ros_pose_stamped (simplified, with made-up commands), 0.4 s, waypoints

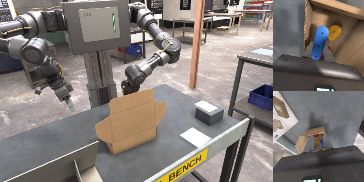R 407 -251 252, -1 26 -97, -100 -4 0, 30. L 407 14 77, 1 -14 -99, 100 4 0, 33. Base. Camera 1191 -257 680, -82 35 -45, 41 91 -5
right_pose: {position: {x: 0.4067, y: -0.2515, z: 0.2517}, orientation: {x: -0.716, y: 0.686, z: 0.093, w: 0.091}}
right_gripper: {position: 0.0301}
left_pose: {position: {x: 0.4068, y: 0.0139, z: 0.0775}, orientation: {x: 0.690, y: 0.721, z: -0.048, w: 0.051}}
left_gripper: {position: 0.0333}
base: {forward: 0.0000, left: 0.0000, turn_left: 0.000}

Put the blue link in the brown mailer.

right_pose: {position: {x: 0.4067, y: -0.2511, z: 0.2518}, orientation: {x: -0.716, y: 0.686, z: 0.093, w: 0.091}}
left_pose: {position: {x: 0.4072, y: 0.0156, z: 0.0253}, orientation: {x: 0.690, y: 0.721, z: -0.044, w: 0.045}}
left_gripper: {position: 0.0000}
base: {forward: 0.0001, left: 0.0000, turn_left: 0.000}
